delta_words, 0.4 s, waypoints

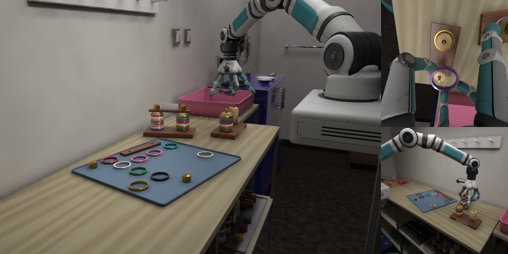R 173 264 1519, 0 100 -1, -37 1 93, 54, tips 0 -36 137, 105 -35 136, 20 28 135, -20 27 135, -105 -35 136. Base. Camera 443, 0 27 96, 100 0 0

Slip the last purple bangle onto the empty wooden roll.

R right 29 down 30 away 43 tipaway 0 close 15t500503499i500500500m499497499r501499499l500500500 B500500500
